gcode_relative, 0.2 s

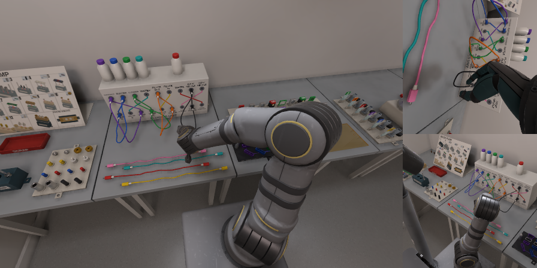R 473 108 117, 45 -52 -72, 73 68 -4, 11, tips 13 23 104, 13 56 105, 6 37 63. Base. Head -10 51. Camera 14 146 675, 62 -11 -78, -17 -98 0

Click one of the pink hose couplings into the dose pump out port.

G91 G1 X-14.7 Y-4.7 Z-19.6 A-0.3 B0.3 C-11.6 S10.4
